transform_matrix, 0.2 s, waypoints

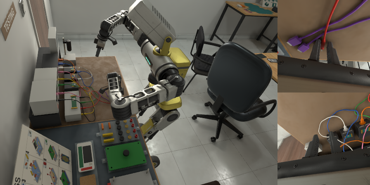R 350 -301 180, 25 -7 -97, 27 96 0, 27. L 263 21 16, -23 6 -97, -25 -97 0, 18. Base. Camera 523 797 902, -32 -65 -69, -94 30 15
right matrix: -0.932 0.268 0.245 0.350 0.259 0.964 -0.068 -0.301 -0.255 0.000 -0.967 0.180; gripper: 0.027
left matrix: 0.939 -0.252 -0.233 0.263 -0.245 -0.968 0.059 0.021 -0.241 0.001 -0.971 0.016; gripper: 0.018
base: 0.000 0.000 0.000

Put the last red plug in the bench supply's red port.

stay
